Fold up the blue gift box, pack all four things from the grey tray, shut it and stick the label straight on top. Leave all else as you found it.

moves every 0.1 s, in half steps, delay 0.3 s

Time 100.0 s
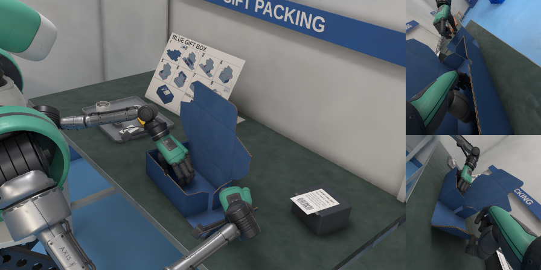C529 R535684475523586546474460588017t517526603i517573607m506543575r490540566l478539560e468664384 L494698532515598511433502575068t513495624i520413625m504411625r488410621l473410609e391666552

R500518525503500501500t500496503i500495500
R502506512499498503500t500496500i501495500
R504504501495496504500i501495500
R505504496490496503500i501495500
R505504496490496503500i500495500
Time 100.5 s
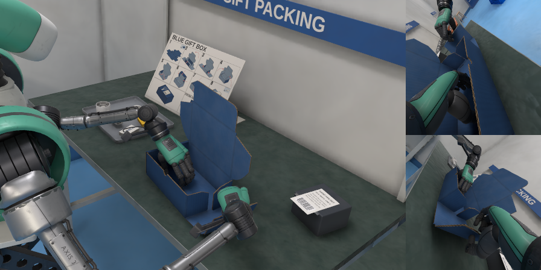C529 R534686479522586547474459587013t517526607i518566608m506543575r490540566l478539560e468665386 L494698532515598510434502575068t514495624i520413625m504411625r488410621l473410609e391666552

R505506496490494503500i500495500
R505506496490494503500i500495500
R505504496490496503500i501495500
R505504496490496503500i501495500
R505504496490494503500t500502500i500499499
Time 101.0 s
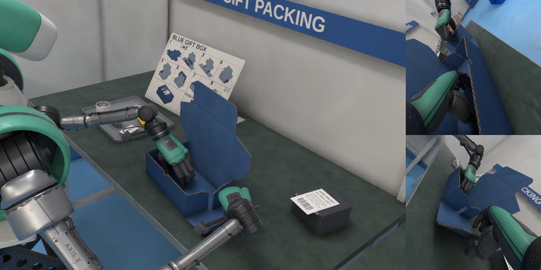C529 R534687478518589542471464589013t517523606i518558608m506543575r490540566l478539560e471663387 L494698532515598511434502575068t514495624i520412625m504411625r488410621l473410609e391666552

R505506496490496503500t500506499i500497497m500500498r500500498l501500499
R506504498494498502500t500510497i501494495m500500497r500500497l501500497
Rt501512496i502491494m500500497r500500497
Rm500500497r500500497l501500497
Rt501509497i501491497m500500497r500500497l501500497
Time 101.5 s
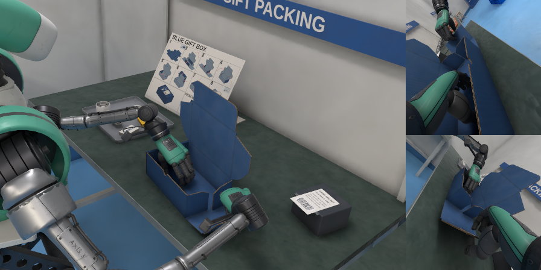C529 R534688476514593535468471590008t517525606i519553607m506543574r490540566l479539560e475661387 L494698532515598511434502575068t514495624i520413625m504411625r488410621l473410609e391666552

Rt501509496i502490496m500500497r500500497
Ri502489495m500500497r500500497l500500498
R502494508494500500500i502489493m500500497r500500497l500500498
R494474521484500495500m500500497l500500498
R490458533474500492500
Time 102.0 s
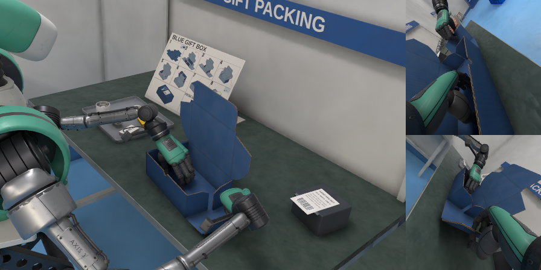C529 R534688476514593534468471590000t517534606i520549606m506543569r490540561l479539555e475661387 L494698532515598511434502575068t514495624i520412625m504411625r488410621l473410609e391666552

R485452538470500491500m500500497r500501498l500501499
R484454541470502491500
R481458546470502491500m500501498l500501499
R479464551472500490500r499501499l500501499
R475470554472500490500
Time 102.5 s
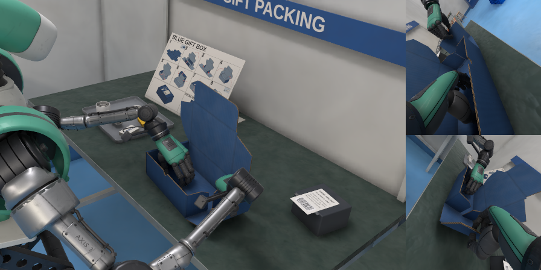C529 R532682479518596522466485593000t517534607i520549607m507544566r490540558l479539553e480657390 L494698532515598511434502575068t514495624i520413625m504411625r488410621l473410609e391666552

R475476554472500490500 L497530505
R474480557472500490500r500502499l500501500
R472488557476502491500
R473496559484502495500
R472504557491500497500
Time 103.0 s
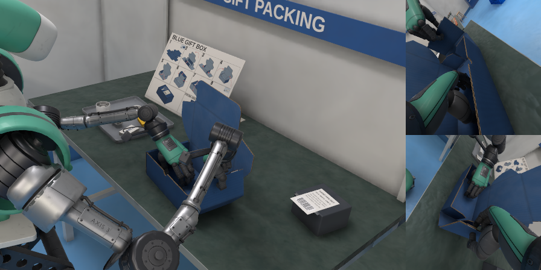C529 R524671491528596494466515593000t517534607i520549607m507545563r490541556l478541551e488651403 L494698532515598511434502575068t514495624i520412625m504411625r488410621l473410609e391666552

R472508557493500498500
R478510549496500499500i503489491m500499500
R490508528
hold
R506506504
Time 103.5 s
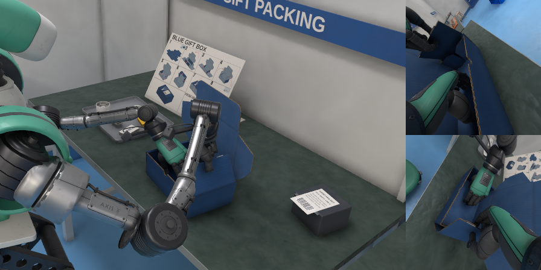C529 R516670504533592481468530590000t517534607i520549608m507546563r490543556l478542551e491648419 L494698532515598511433502575068t513495624i519412625m504411625r488410621l473410609e391666552

hold
R510504499t501505498i502493495
R521502481503500503500t500501500i500499500m500500501
R531500465506500504500t500499500i500501500m500500501
R536500457508502504500t500498500i500502501
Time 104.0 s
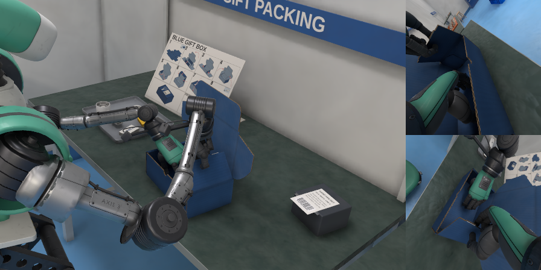C529 R514670507534592480468531589000t517534607i519549608m507546563r490543556l478542551e490648422 L494698532515598511433502575068t513494624i519412625m504411625r488410621l473410609e391666552

R536500457513500506500t500497500i500503501
R532502456522500510500t500497500
R531504454529500512500t499493500i498511500m500499503r500499502l500499501
R533504452533500510500t499489500i498517499m500498507r500498506l501498505
R533498454531500511500t498486501i497520499m500498508r500499505l500499503
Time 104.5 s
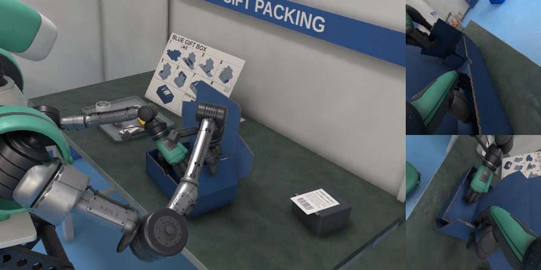C529 R521669498531594486467525591001t518532607i519551609m507546563r490543556l478542551e490649413 L494698532515598511433502575068t514494624i520412625m504411625r488410621l473410609e391666552

R531490459529500512500t497485508i497519500m500499507r500499503l501498505
R528472464523502512500t498486514i498518509r500500502l501499504
R523446467511504513500t500486515i499515514r500500502l501499504
R526446458499504517500t502492509m500500501r500500502l500500502
R536478436496506520500t501498503i500503505r500500502l500500501
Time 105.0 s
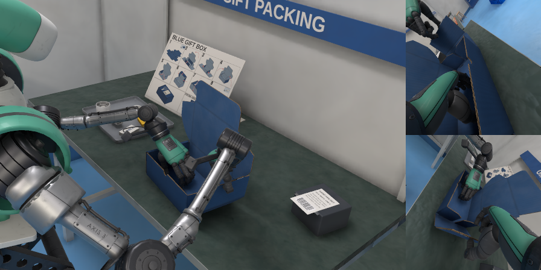C529 R528668487521597513466495594027t516516610i516573608m507543572r490541561l478540555e485653396 L494698532515598511433502575068t514494624i520412625m504411625r488410621l473410609e391666552

R544512416495508525500t498502498r500500502l500500501
R546526409496508527500t498503497r500500502
R539522426497506522500t499501497
R522512464497504511500r500499501
hold
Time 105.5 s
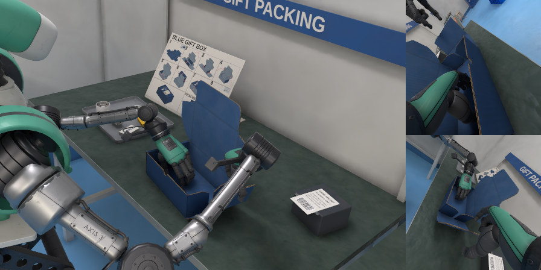C529 R535660472506599515472487595046t515504624i515588622m507543574r490541564l479539559e487648391 L494698532515598511434502575068t514494624i520412625m504411625r488410621l473410609e391666552

R503504503498500501500
hold
hold
R503502503t499500500
hold
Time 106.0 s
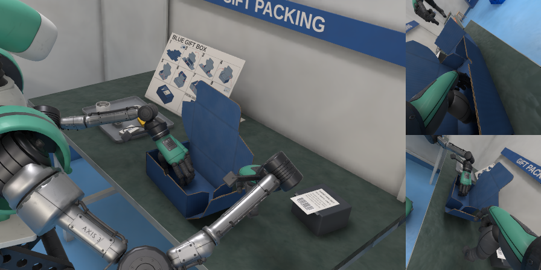C529 R539663462497599514476486596045t515506621i515588622m507543574r490540566l479539560e486647388 L494698532515598511433502575068t514494624i520412625m504411625r488410621l473410609e391666552

R506504506
hold
R506504504t501500500
R505502503
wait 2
Ri500501500m500500501
Rt500496502i501505502m499501512r500499505l501500501
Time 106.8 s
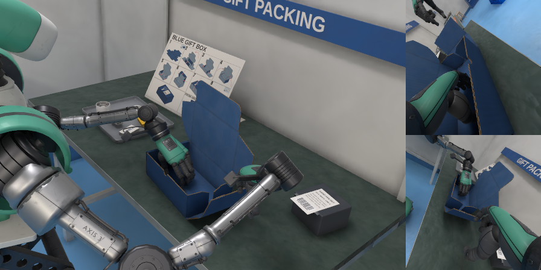C529 R540663462497599514476486596045t514506621i515588622m507543574r490540566l479539560e487647389 L494698532515598511434502575068t514495624i520412625m504411625r488410621l473410609e391666552

Rt501490503i503508503m498512533r499501525l502497513
Rt501485502i505512503m498540547r496526550l499509538
Rt503487501i505510501m498559538r497557550l493540547
Rt500492499i503507499m499544519r498559530l491562530
Ri501504499m500525502r500543506l494552507
Rm500511499l498530493
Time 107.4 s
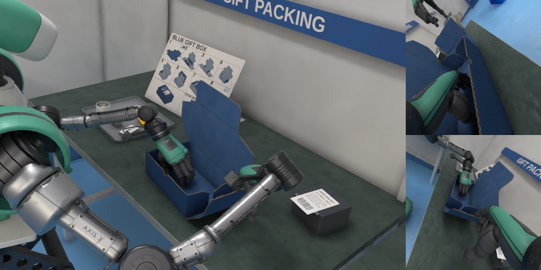C529 R540663462497599514476486596074t516493624i519600625m504565617r488549606l480539587e487647389 L494698532515598511433502575068t514495624i520412625m504411625r488410621l473410609e391666552

Rt499499500r500509498l500512494
Rt500501501i501500500m501500500r500502499l501503498
R509516495t500512502i500493501m500491500r500494500l501494503
R515538482t500516502i500488501m500488500r500488500l500490504
R512556486501498502500t500514501m500488500r500488500l500490504
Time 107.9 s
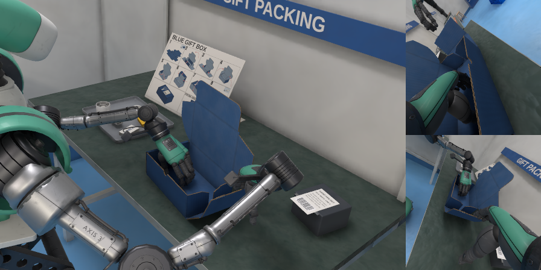C529 R540663462497599514476486596096t515488623i521605625m504605625r487606622l472602604e487647389 L494698532515598511434502575068t514495624i520412625m504411625r488410621l473410609e391666552

R502564506505496503500t500510500i500495499m500489500r500488500l500497501
R489554531511492503500t500502499i500494499m500495500r500495500l500497501
R479532551516488505500t500503500i500498500m500496500r500495500
R473516561521486508500i500497500
R474510563524484509500t500501500i500501500m500499500
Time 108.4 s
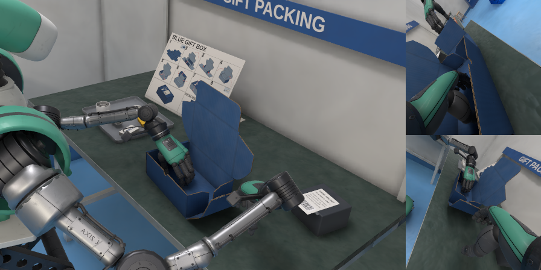C529 R540674461495599516474483595069t515506625i521592626m504589625r487590622l472591608e485650389 L494698532515598511433502575068t514495624i520412625m504411625r488410621l473410609e391666552

R477510558526484510500t500508500i500497500m500498500
R478510555529484512500t501519498i500491500m500496499
R480510555532484513500t501528496i500485499m500492499
R480510555530484514500t499493500i500500499m500501500
R478512555528484514500t499484501m500504501
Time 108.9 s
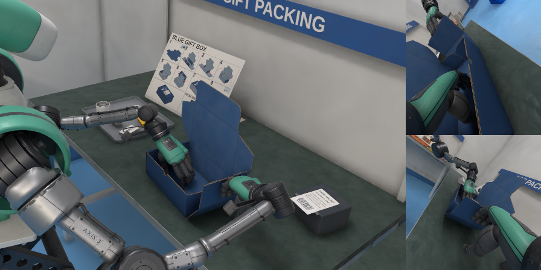C529 R533677476485592536464461585061t515511625i521587626m504586625r487587622l472589609e483656397 L494698532515598511434502575068t514495624i520412625m504411625r488410621l473410609e391666552

R478512555526486515500m500507501
R476512556521490512500i500504500
R474512557513494506500m500501500
R467516553
R459518549501500502500
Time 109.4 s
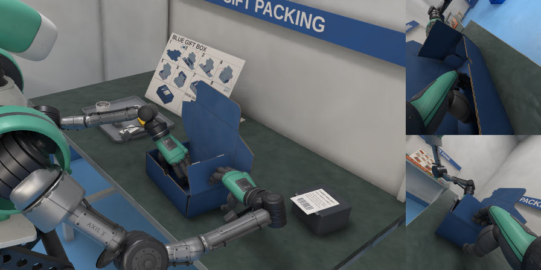C529 R525679491467577555460436566061t515509624i521585625m504586625r487587622l472589609e482660410 L494698532515598511434502575068t514495624i520412625m504411625r488410621l473410609e391666552

R467516536
R485510518
R499506504
Rm500499500
Ri500498500m499500500l500499500
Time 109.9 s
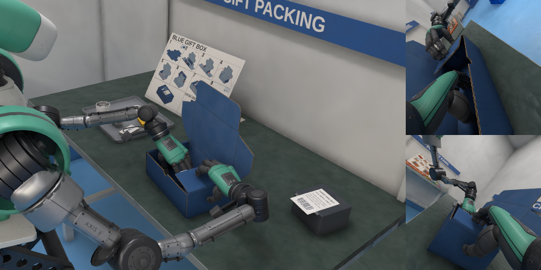C529 R516681502465574557461433562064t515508624i521586625m504587625r487587622l472589609e478664416 L494698532515598511433502575068t514494624i520412625m504411625r488410621l473410609e391666552

R501508504491500497500t501508500i500495500m500498500r500494500l500494500
R501510504481498493500e512488492
R502510506474496492500t501508500m501497500l500496500
R500512506472496490500t501507500i500495500m500496500r500497500l500498500
R498512507472498490500m500496500r500497500l500498500
R498512507472498490500t501506499i500495500m500496499r500496500l500497500
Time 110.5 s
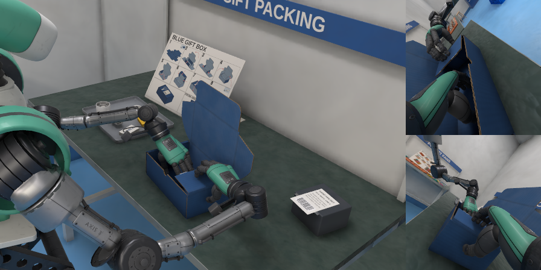C529 R516682502466578552459438566061t515510624i521585625m504587625r487583622l472584609e479663415 L494698532515598511434502575068t514495624i520412625m504411625r488410621l473410609e391666552

R499514504475496493500t501506499i500495500m500496499r500496500l500497500
R501514502479496499500t501506500m500497500r500498500l500497500
R500516500482496502500t501505500i500496500r500498500l500497500
R502518499482496502500t501505500i500496500m500498500l500497500
R501518497482496502500i501496500m500497500r500498500l500497500
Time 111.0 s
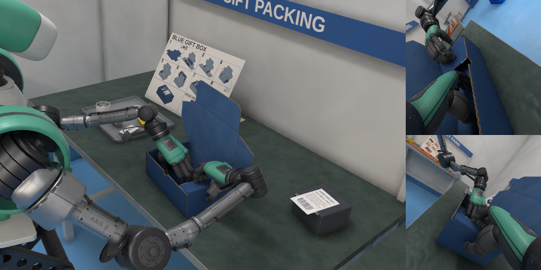C529 R516685502473591531452459578049t515516624i520579625m504581625r487578622l472580609e483659416 L494698532515598511434502575068t514495624i520412625m504411625r488410621l473410609e391666552

R501518497482496502500t500504500i501496500m500497500r500497500l500497500
R503516497484496503500t500504500l500497500
R506512498489498504500t500504500i500497500m500498500r500497500l500497500
R506510498491498505500t500504500i500496500m500497500r501497500
R505510496490498507500t500506499i500496500m500497500r500499500l500498500
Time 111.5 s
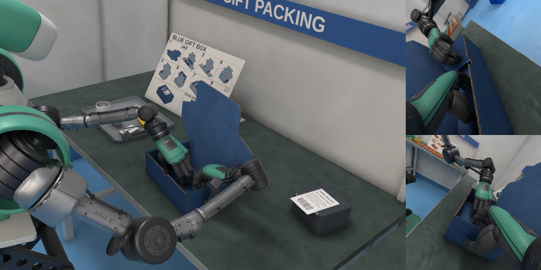C529 R515689500471595514449472582040t515521624i521575625m504577625r487576622l472575609e485656419 L494698532515598511433502575068t514494624i520412625m504411625r488410621l473410609e391666552

R505510496490498507500t500507499i500495499m500496500r500499500l500497500
R505508496491498505500t501507499i500494499m500496500r500499500l500497500
R503508497493498504500t501507499i500493499m500496500r500498500l500497500
R503508497495498504500t501507498i500492499m500496499l501499500
R503508497496498506500t501508498i500491499m500495499r500498500l501499500
